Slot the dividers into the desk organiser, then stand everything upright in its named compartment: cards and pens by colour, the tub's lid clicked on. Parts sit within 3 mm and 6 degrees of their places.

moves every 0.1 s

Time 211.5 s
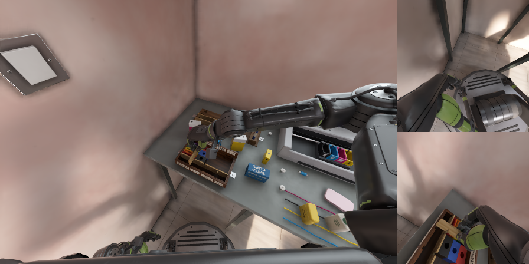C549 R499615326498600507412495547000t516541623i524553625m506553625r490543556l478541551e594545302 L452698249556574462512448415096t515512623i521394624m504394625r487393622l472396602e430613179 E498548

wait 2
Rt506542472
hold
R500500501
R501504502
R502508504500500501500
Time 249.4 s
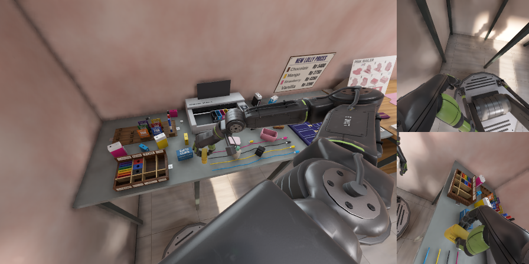C549 R506628329505600505401505510020t515530624i523565625m506565625r490543556l478542551e600555317 L448698221567574496553448433096t515512623i521394624m504394625r487393622l472396602e464613150 E467548

R467496490502519499500t501520493
R467496491502519499500t501521493i499490497m500489495e464500529
R468496492502519499500e459499529
R468496492502519499500t502522492m499488495e453502528
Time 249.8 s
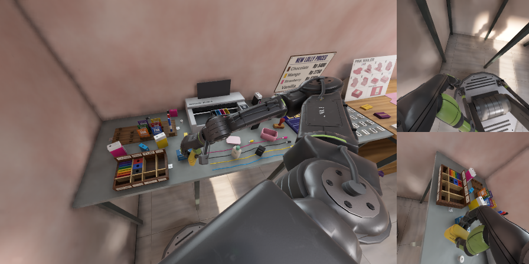C549 R493626325508599507407505536019t515530624i523565625m507565625r490543556l478542551e585554329 L448697221567574496553448433096t515512623i521394624m504394625r487393622l472396602e464613150 E467548

R468496491502519499500e449506525 Le500500499
R467497490503519499500e446507523
R467496491503518499500i499489497e442506518
R468497491502518499500e442506513
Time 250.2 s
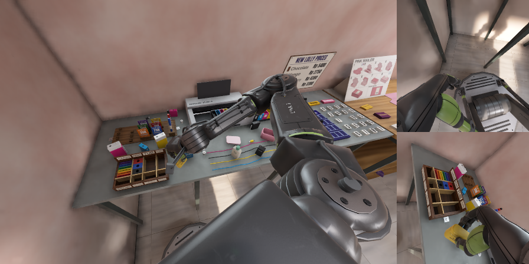C549 R479625322512599508420505560019t515530624i524565625m506565625r490543556l478542551e562556338 L448698221567574496553448433096t515512623i521394624m504394625r487393622l472396602e464613150 E467548

R469497491502518499500e442505508
R469498491502518499500e442507503
R468496491502518499500e442505498
R469496491502518498500t502520493i499490497m500489496
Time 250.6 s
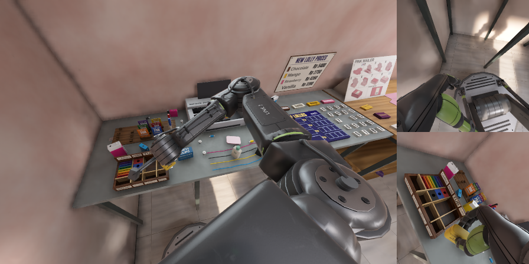C549 R466624318515599507439504580019t515530624i524565625m506565625r490543556l478542551e537559340 L448698221567574496553448433096t515512623i521394624m504394625r487393622l472396602e464613150 E467548

R469497491502518498500
R469498491502518499500
R469500491503518499500t501519493i498491497
R470504491503518499500t501519494m499490496
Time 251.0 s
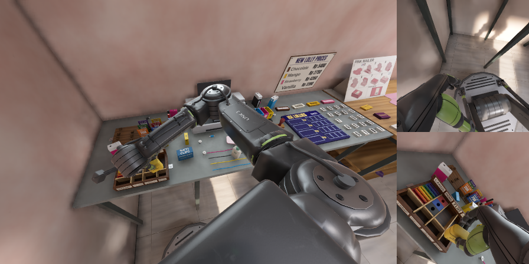C549 R452624314519598506463502593020t515530624i523565625m506565625r490543556l478542551e515562334 L448698221567574496553448433096t515512623i521394624m504394625r487393622l472396602e464613150 E467548

R471508491502517499500t501518494e459510479
R480512494501512499500t502519494e472507484
R490514498501506500500t502520493i499490497m500489495e486509490
R497509500
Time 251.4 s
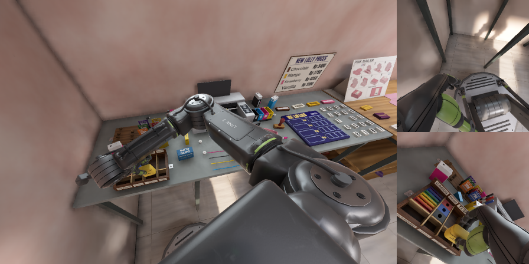C549 R445629312521598505478500598020t515530624i523565625m506564625r490543556l478542551e503567327 L448698221567574496553448433096t515512623i521394624m504394625r487393622l472396602e465613150 E467548

Rt502522493
Rt502523492i499489497m499488495
R501499500500500500500
Rt502522492m499489495
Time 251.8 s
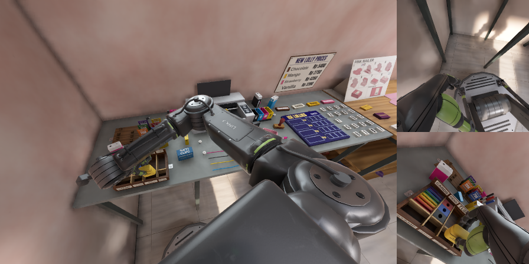C549 R445629312521598505478500598019t515530624i524565625m506564625r490543556l478542551e502567327 L448698221567574496553448433096t515512623i521394624m504394625r487393622l472396602e464613150 E467548

R500502500500499501500t502521493i499490497
R500505499499497502500
R501507500
R501506501
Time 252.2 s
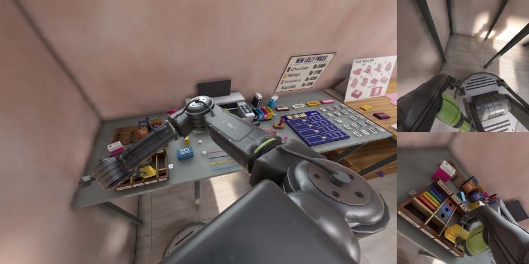C549 R444632312519598504475501597019t515530624i524565625m506564625r490543556l478542551e503569327 L448698221567574496553448433096t515512623i521394624m504394625r487393622l472396602e464613150 E467548

R501505500t501520493m500490496
R500504500
R497503501
R496502501
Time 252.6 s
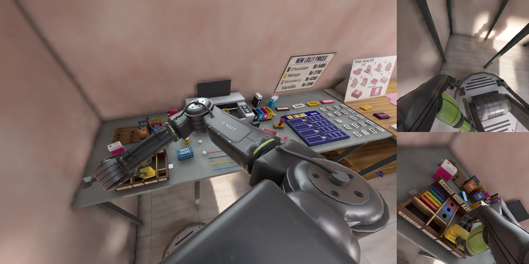C549 R443634312519598504475501597020t515530624i524565625m506564625r490543556l478542551e503570327 L448698221567574496553448433096t515512623i521394624m504394625r487393622l472396602e464613150 E467548

R498503501t502519494
R501504501500500502500i498491497
R505504501499500507500
R508506501497500511500
